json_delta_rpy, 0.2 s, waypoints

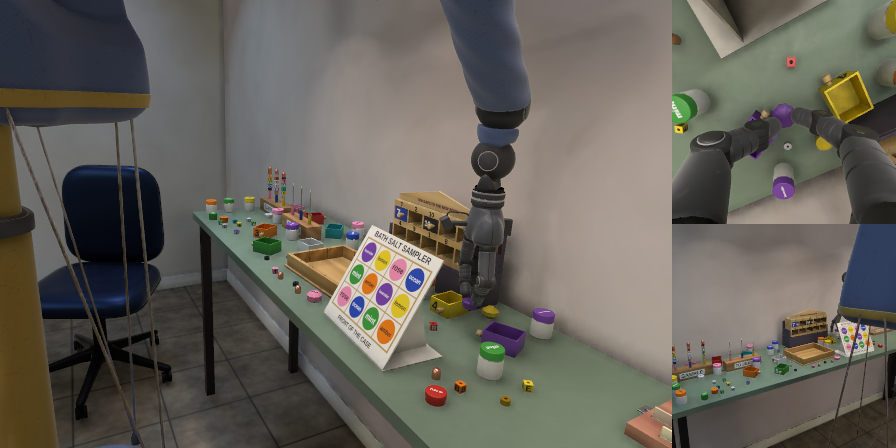R 414 -814 88, 1 0 -100, 86 51 1, 40, tips 0 -14 174, 15 17 177, -15 79 179. Base. Camera -453 -1041 442, 81 53 -26, 55 -83 4

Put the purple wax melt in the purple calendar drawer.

{"arm": {"position": {"x": -4.9, "y": -35.9, "z": -7.1}, "rotation": {"roll": 0.0, "pitch": 0.0, "yaw": -0.4}, "grip": 0.16, "thumb": {"thumb_x": 0.0, "thumb_y": 4.6, "thumb_z": -1.9}, "index": {"index_x": -1.0, "index_y": -8.7, "index_z": -3.4}, "middle": {"middle_x": 0.0, "middle_y": 0.1, "middle_z": 0.0}}}
